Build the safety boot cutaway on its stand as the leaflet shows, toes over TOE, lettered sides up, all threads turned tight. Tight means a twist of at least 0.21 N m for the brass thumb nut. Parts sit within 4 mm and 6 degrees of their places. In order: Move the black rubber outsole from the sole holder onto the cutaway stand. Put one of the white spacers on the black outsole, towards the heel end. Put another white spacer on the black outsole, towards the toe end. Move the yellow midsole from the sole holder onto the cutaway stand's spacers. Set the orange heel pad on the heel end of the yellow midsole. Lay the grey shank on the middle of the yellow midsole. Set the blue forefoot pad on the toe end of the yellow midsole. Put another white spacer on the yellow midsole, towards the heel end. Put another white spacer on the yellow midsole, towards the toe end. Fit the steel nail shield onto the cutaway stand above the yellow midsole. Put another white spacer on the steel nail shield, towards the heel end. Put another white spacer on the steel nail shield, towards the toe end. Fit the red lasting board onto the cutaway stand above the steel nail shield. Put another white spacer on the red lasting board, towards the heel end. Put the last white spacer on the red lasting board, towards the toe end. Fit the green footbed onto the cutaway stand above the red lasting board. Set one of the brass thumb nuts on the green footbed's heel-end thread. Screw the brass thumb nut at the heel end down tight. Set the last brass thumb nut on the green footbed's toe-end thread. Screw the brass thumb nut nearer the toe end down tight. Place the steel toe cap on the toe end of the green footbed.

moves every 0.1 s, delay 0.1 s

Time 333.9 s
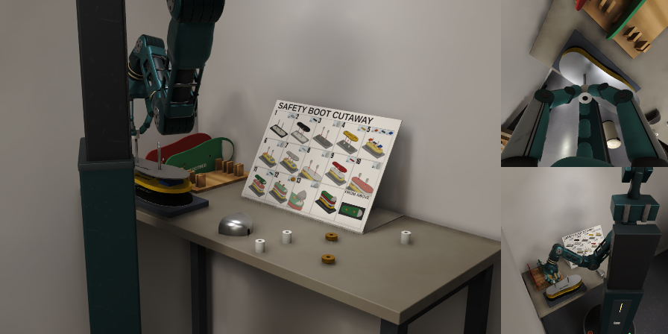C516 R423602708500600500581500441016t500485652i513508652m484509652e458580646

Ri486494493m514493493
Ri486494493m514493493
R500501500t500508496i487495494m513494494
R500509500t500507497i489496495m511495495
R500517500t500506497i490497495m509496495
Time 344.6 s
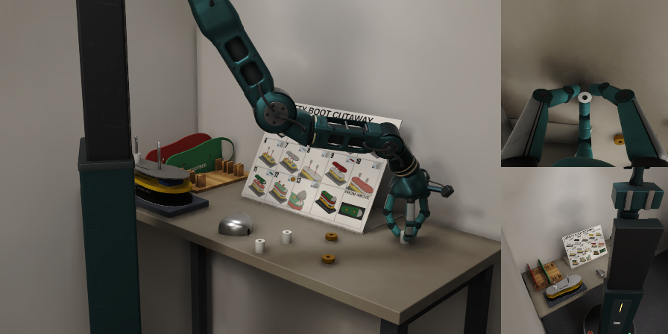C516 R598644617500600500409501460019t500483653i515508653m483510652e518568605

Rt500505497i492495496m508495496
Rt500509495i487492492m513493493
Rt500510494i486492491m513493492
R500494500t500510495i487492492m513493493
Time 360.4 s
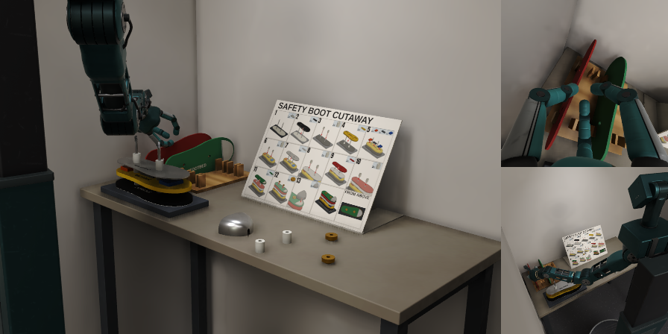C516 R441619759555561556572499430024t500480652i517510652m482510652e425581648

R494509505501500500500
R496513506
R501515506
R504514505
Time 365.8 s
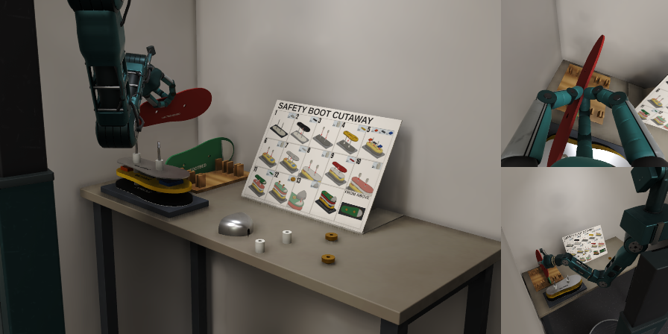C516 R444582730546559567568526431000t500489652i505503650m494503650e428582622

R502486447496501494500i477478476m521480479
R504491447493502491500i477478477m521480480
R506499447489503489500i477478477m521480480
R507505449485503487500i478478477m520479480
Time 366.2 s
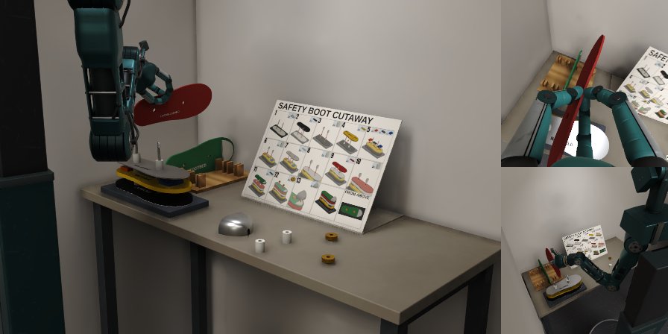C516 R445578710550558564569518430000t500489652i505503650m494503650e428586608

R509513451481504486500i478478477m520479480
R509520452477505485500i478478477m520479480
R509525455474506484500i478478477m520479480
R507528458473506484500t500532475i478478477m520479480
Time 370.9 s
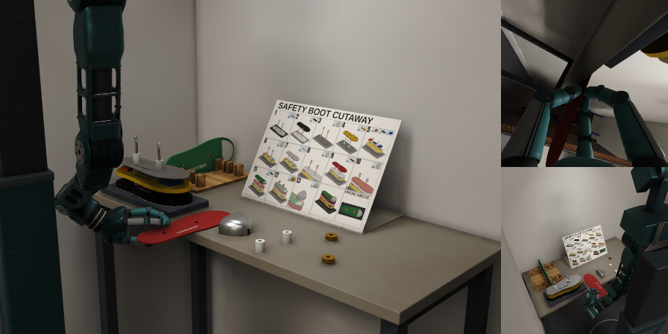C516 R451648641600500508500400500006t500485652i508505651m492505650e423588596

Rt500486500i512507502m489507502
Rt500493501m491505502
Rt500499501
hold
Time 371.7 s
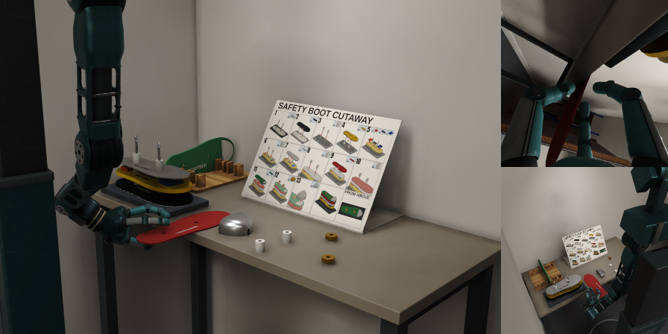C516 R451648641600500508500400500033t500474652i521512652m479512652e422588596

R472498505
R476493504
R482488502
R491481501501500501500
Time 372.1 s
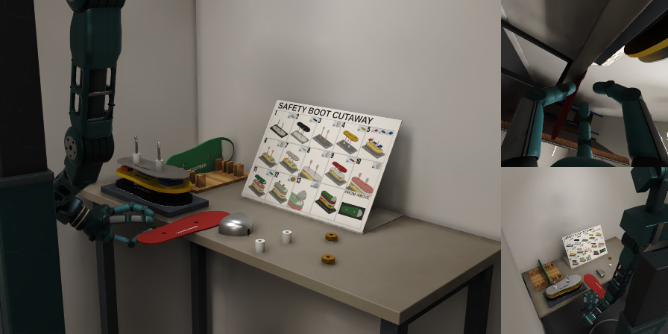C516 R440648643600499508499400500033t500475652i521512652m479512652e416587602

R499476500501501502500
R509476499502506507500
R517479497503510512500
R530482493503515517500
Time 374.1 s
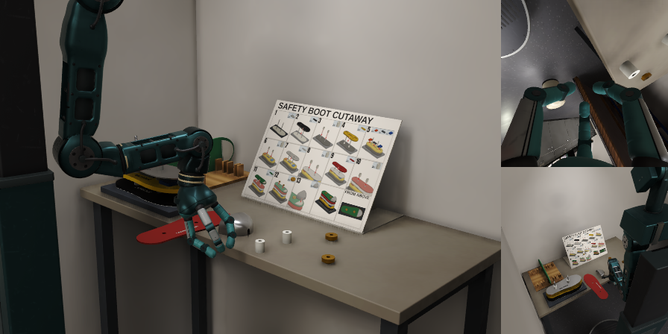C516 R488646593546581464579444474033t500475652i521512652m479512652e414587584

R498529472521494508500
R496527479523492504500
R496524485524491500500
R496519491525489495500
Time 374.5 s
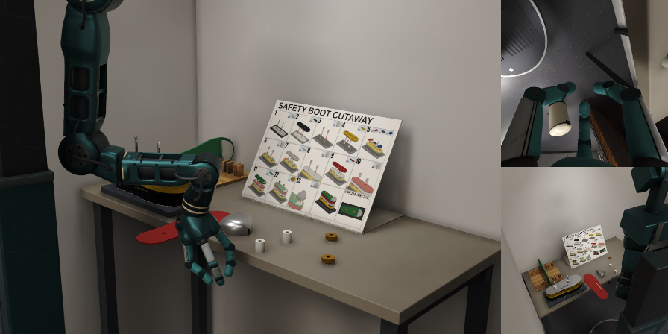C516 R487658582537593493587463467033t500475652i521512652m479512652e417588591

R497514495525488490500
R498508500524486486500
R500503504523484482500
R500497507521482478500
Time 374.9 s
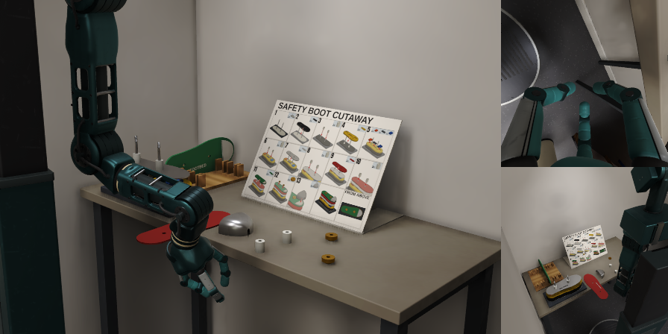C516 R486664581546583532588464469033t500475652i521512652m479512652e424588592

R500492510520480474500
R499487514518477471500
R498484517516474468500
R496483520513472467500
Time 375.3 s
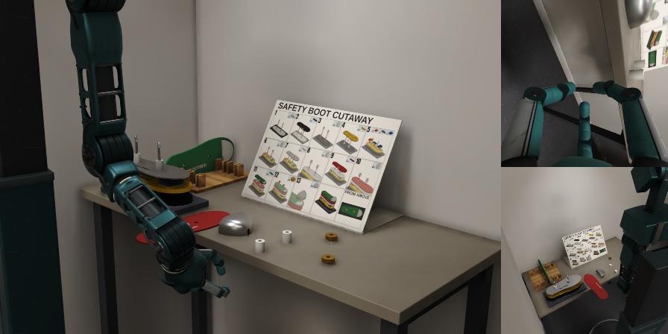C516 R487660586556550566578441479033t500475652i521512652m479512652e430588587

R494483523511470467500
R491484527509468468500
R490486530507467469500
R487489533506466471500
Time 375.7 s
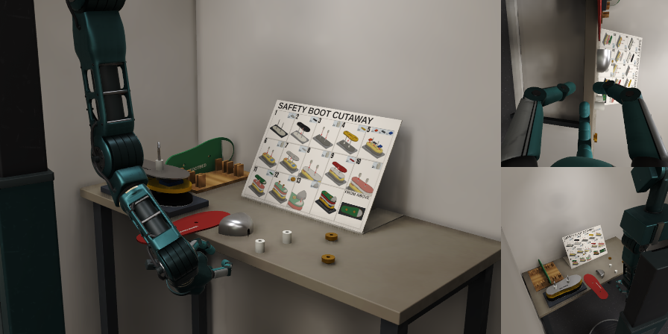C516 R484653594541518589554416491033t500475652i521512652m479512652e437587579

R485493535505465473500
R483496537505465476500
R484498536504468480500
R485499529503476487500
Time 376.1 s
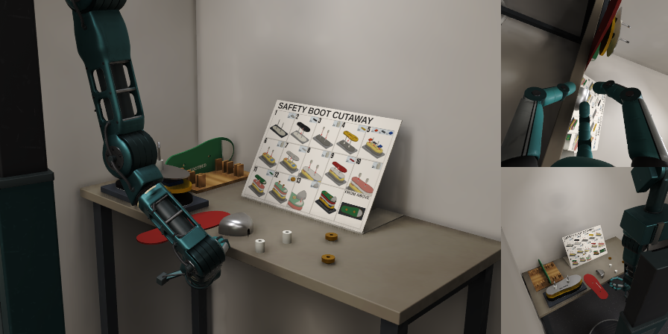C516 R477649610491500600514401501033t500475652i521512652m479512652e444586579

R489500521501486492500
R493500511500494496500
R496500505500498498500
hold
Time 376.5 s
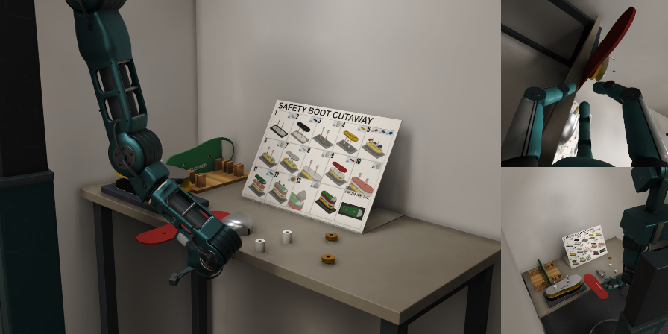C516 R471649620467501594500400501033t500475652i521512652m479512652e444586583

hold
R501500500500500501500
hold
hold
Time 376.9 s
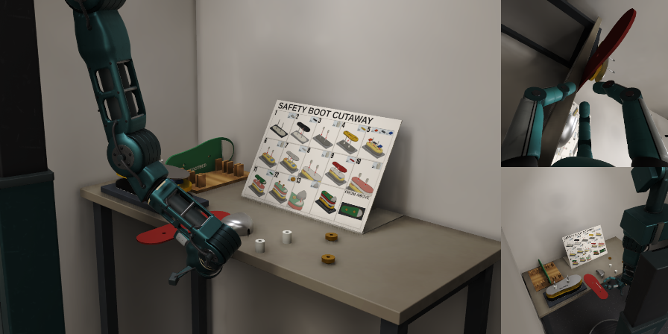C516 R471649620467500594500400500033t500475652i521512652m479512652e444587583

hold
R497500506500498500500t500505500i496498500m504498500
R494500512500497500500
R491500516500497500500t500503499i496498498m504498498
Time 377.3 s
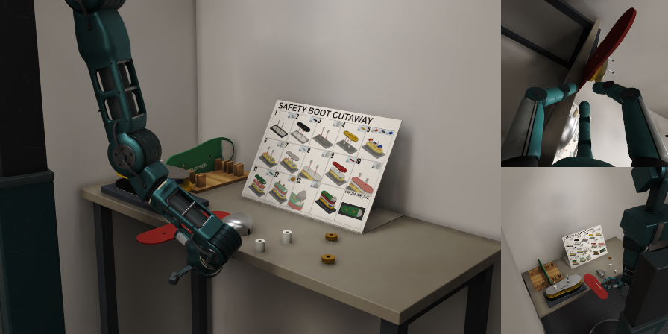C516 R470649621465500594500400500029t500477652i520511653m480512652e445586583

R490500516t500511495i485492493m514492493
R490500515t500503499i496498499m504498499
R492500512t500507497i491495496m509495496
R495500507t500494503i507504504m493504504
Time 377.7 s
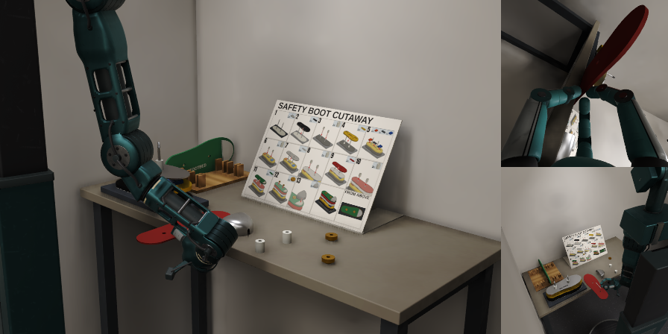C516 R466649628463501593500400501011t500485650i511506649m489507649e440587586

hold
hold
hold
Rt500504500i496498500m504498500
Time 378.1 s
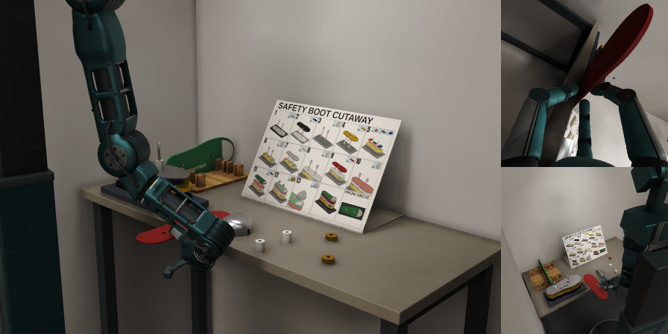C516 R466649629463500593500400500022t500480652i516509652m483510652e438588587

Rm504498500
Rt500505500i495497500m504498500
Rt500504500i496497500m504498500
Rt500504500i496497500m504498500
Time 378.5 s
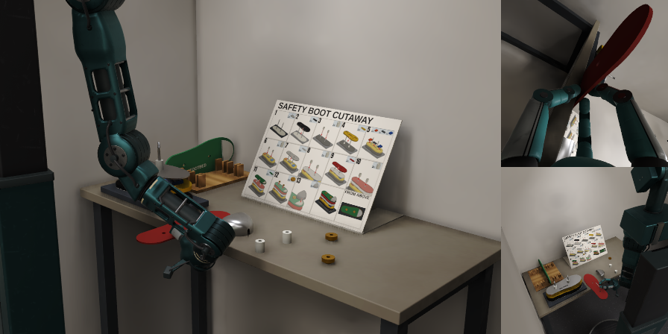C516 R466649629463500593500400500014t500484652i512507653m486508652e438588587

Rt500504500i495497500m504498500
Rt500501500i495497500m504497500
Rt500499500i499500500m504497500
Ri500500499m505497500
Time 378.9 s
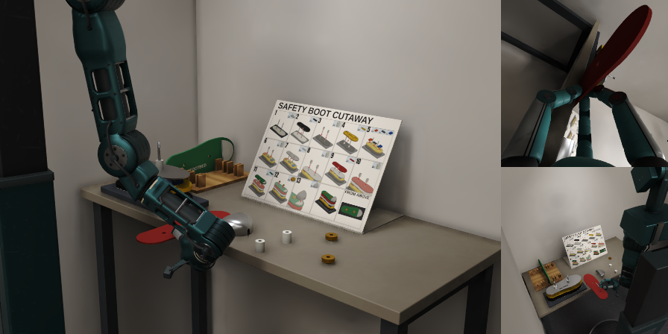C516 R466649629463500593500400500006t500486653i508505654m491505653e438588587

Rm505497500
Rt500513494i484491490m514492490
Rt500524486i471483478m526485477
Rt500531479i464479466m534480464
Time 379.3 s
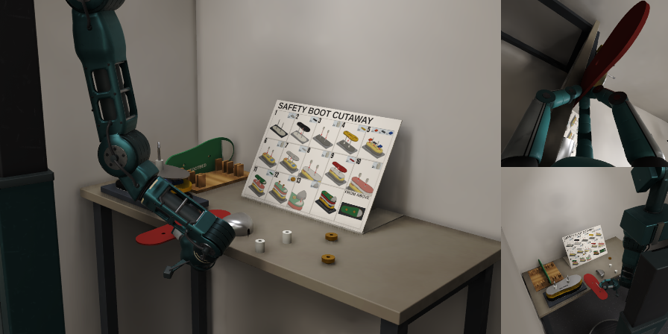C516 R466649629463500593500400500001t500488652i506504651m494503653e438588587

Rm533481466
R500495501m533481467
R500487501
R500478500
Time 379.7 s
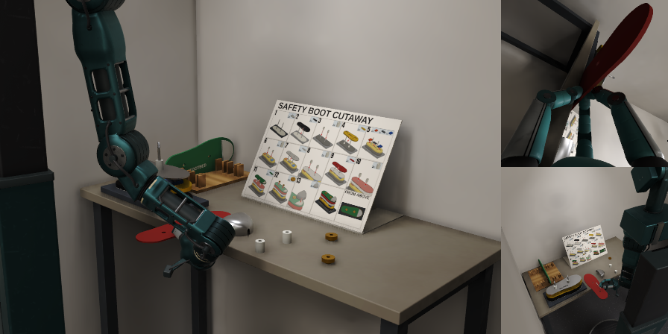C516 R466648629463500593500400500000t500489651i505503651m495503651e438588587

R500470500t500528481
R501466501500500499500
R504465502499501497500
R510465507495503495500
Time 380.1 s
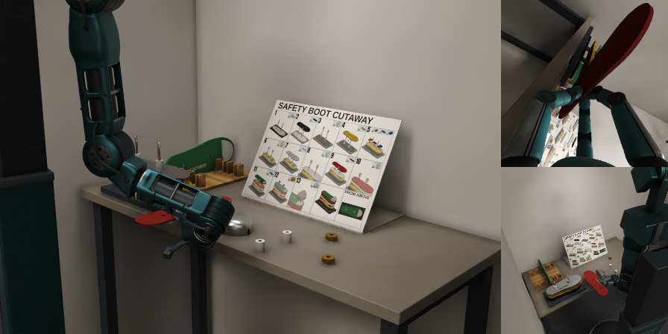C516 R466635629463502593499400502000t500489651i505503651m495503651e430588589

R517464515490506493500
R518465525485508492500
R515468531483510493500
R510472535483512495500
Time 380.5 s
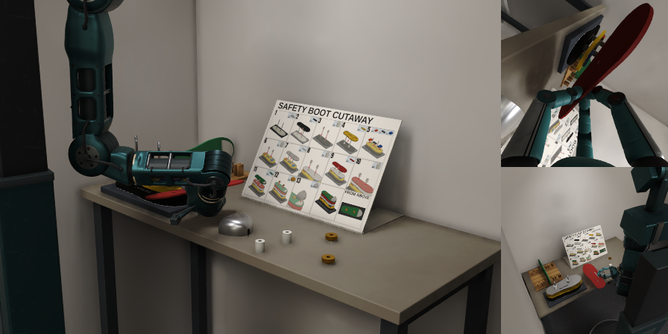C516 R472622637472522594490402519000t500489651i505503651m495503651e422588590

R506475536485514496500
R503477535487515496500
R500479532490517496500
R498480530493518496500
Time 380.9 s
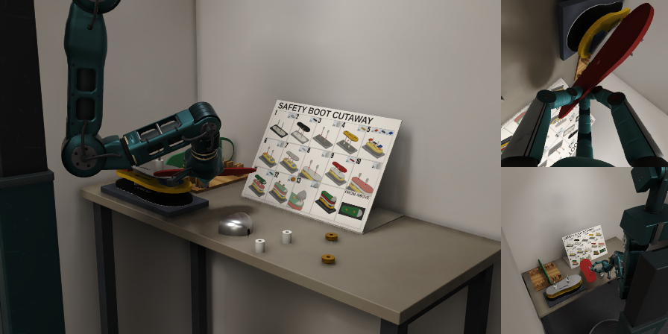C516 R475613651492543590490410542000t500489651i505503651m495503651e417588587

R497480528495519496500
R496480527497520496500
R495480525500520496500
R494481523502520496500
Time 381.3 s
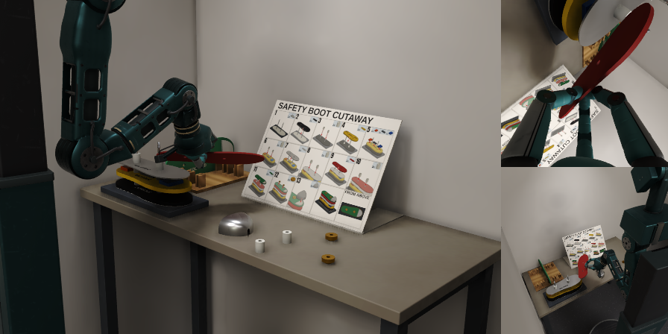C516 R474606661516549586496414550000t500489651i505503651m495503651e417587582

R493482521504521496500
R491483520506521497500
R488484520508521497500
R485485520509520498500
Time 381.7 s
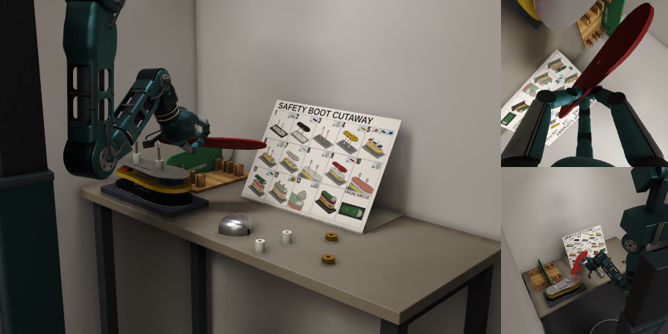C516 R472597670546542578506411545000t500489651i505503651m495503651e422588580

R482488519510520498500
R478490519511520498500
R472493518512519497500
R466495519513519497500
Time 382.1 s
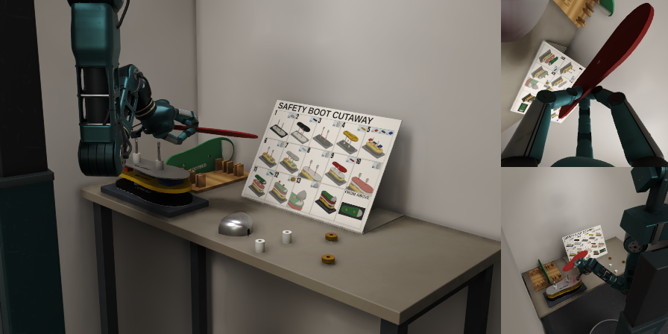C516 R465592678568530567514405529000t500489651i505503651m495503651e427588585

R459498519514518497500
R453501519513517496500
R448505517512515495500
R447507517510514493500
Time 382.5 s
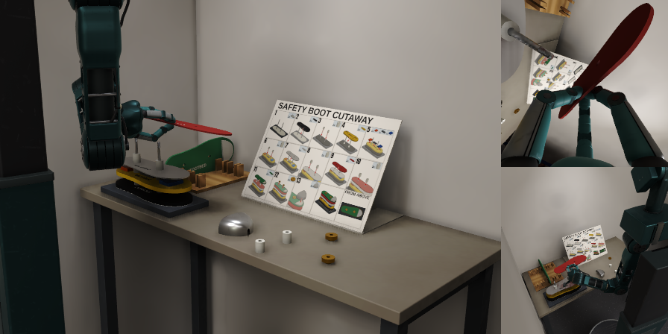C516 R450591684583516553513401510000t500489651i505503651m495503651e425588597

R448509517508512492500
R453512517504510492500
R461516516500507492500
R474518513498505494500
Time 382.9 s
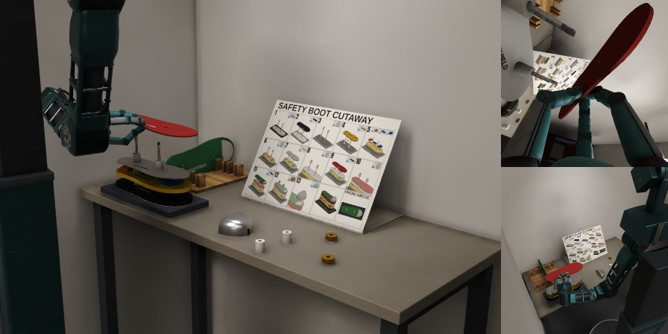C516 R429594691592501539503400497000t500489651i505503651m495503651e412584613

R486518508498503496500
R495514504498501498500
R499508501
hold
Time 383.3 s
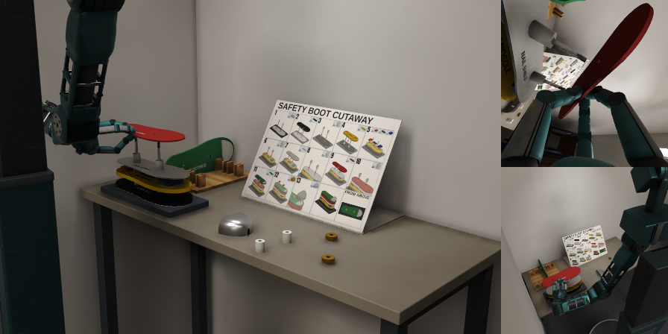C516 R422601695594495534495400499000t500489651i505503651m495503651e405579621

R500501500
hold
R500500500500501500500
R501500500
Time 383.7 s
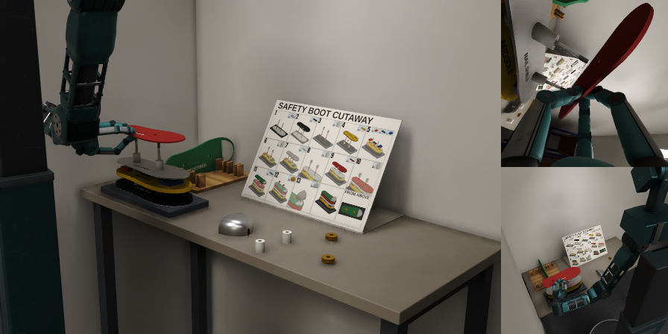C516 R422601695594496534495400499000t500489651i505503651m495503651e405579622

hold
hold
hold
R502502498500499501500
R505505497500498501500
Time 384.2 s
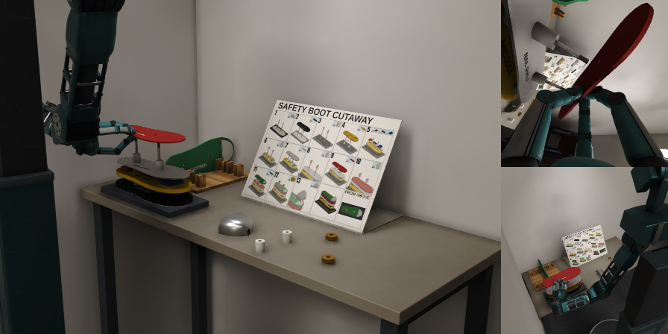C516 R422602695594496533496400499000t500489651i505503651m495503651e405579622

R506508496500498501500
R505509497500498501500
R503512498
R501513500
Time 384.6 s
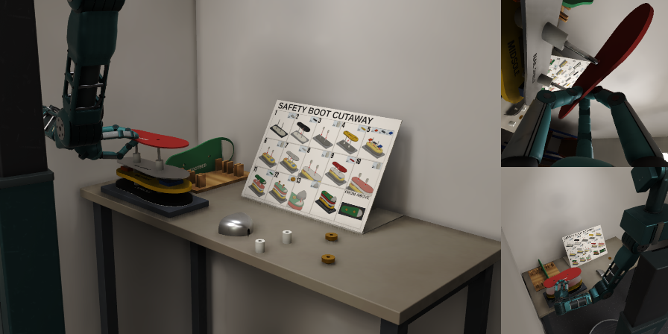C516 R424605694593497536497400500000t500489651i505503651m495503651e407581619

R500513500
R500511500
R500507500
hold
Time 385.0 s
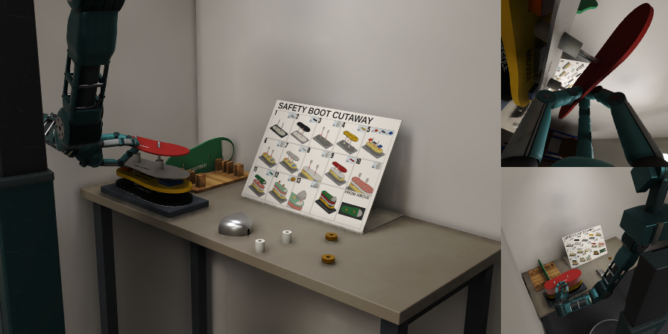C516 R424610694593497536497400500000t500489651i505503651m495503651e407580619

hold
hold
R500507500
R500514500
R500518500
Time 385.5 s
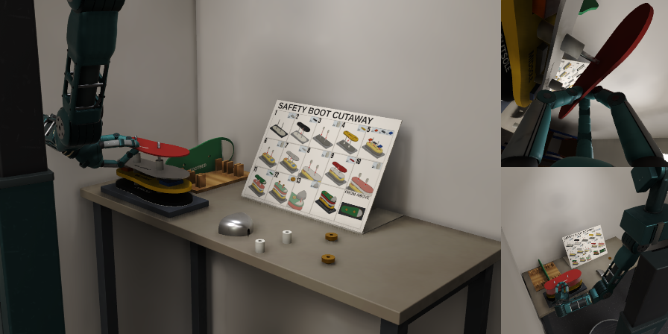C516 R424611694593497536497400499000t500489651i505503651m495503651e406580620

R500516500
R500510500
R500503500
hold
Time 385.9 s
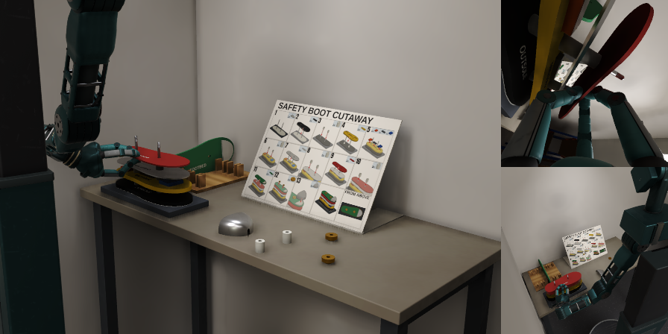C516 R424617694593497536497400500000t500489651i505503651m495503651e405579622

hold
hold
hold
R500500500500502501500t500515492i481489486m519489486
R500499501499504503500t500501500i499500500m501500500
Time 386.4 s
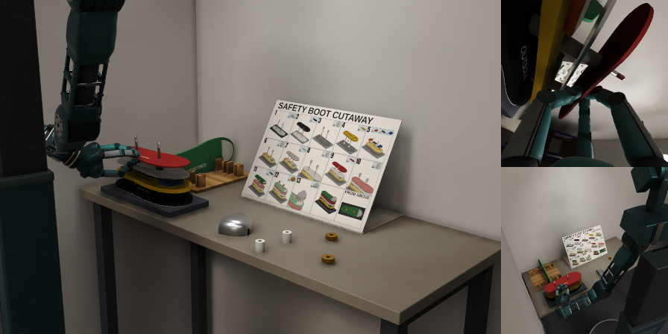C516 R424617694593497536497400500000t500489651i505503651m495503651e405579622

R501497501498504506500t500499500i501500500m499500500
R501496501497501507500t500499499m499501499
R502497500498500505500t500499499i501501499m499501499
Rt500499499i502501499m499501499
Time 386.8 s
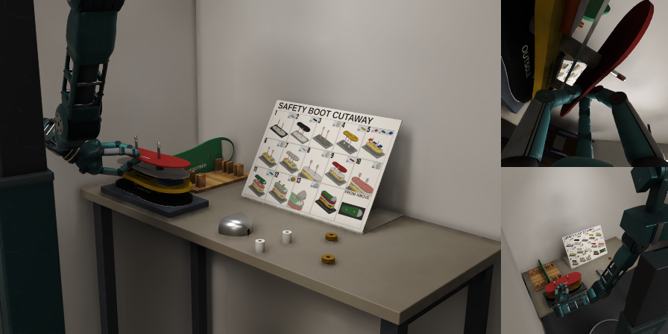C516 R424617694594505532504400502004t500486652i507504652m492504652e406579622

Rt500494500i508504500m493504500
R499501500500501500500t500492500i508504501m492504500
R495501497500504500500t500494501m493504501
R492500494500508500500t500499501i504502501
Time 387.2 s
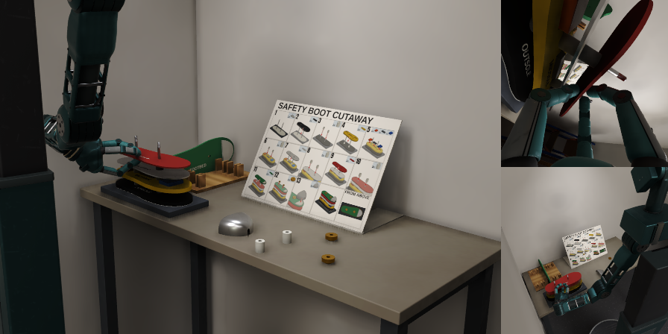C516 R425617694594507532506400503012t500482652i511506651m489506652e406579622

R490500493500510500500t500502501
R491500494500509500500t500503500
R495500496
R499499498500502500500
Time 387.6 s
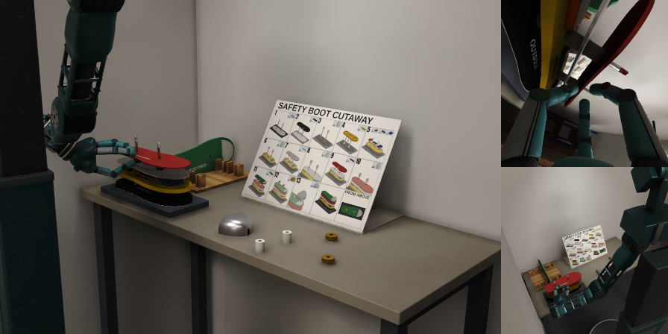C516 R421617691598507521506400502021t500480653i516509652m484509652e401575628

hold
hold
hold
hold
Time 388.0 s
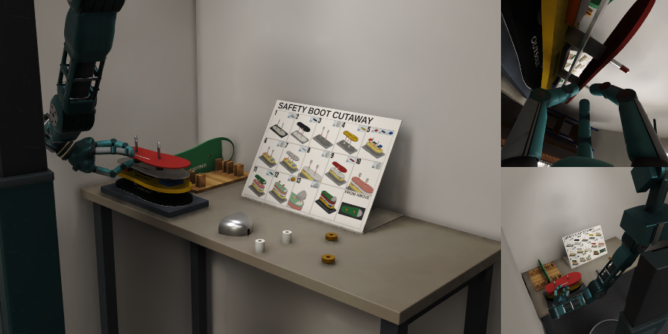C516 R421617690598507519506400502021t500481652i516509652m484509652e401575628

R497494497503500502500t500494500i505503500m495503500
R494487493506500505500t500492500i508504500m492504500
R495483488511500509500
R498483484515501513500
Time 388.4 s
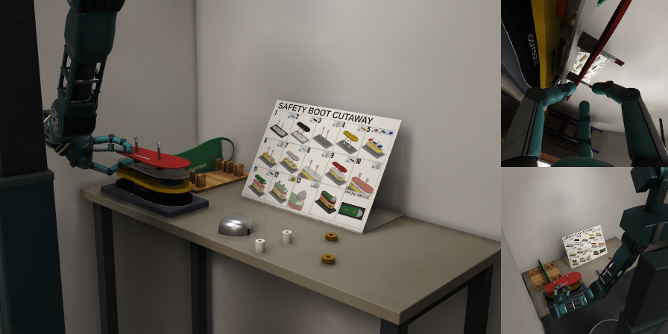C516 R419614689598510520511401496033t500475652i521512652m479512652e402576625

R505484480517503517500
R512486479517505519500
R522487477516508521500
R530488475515511523500
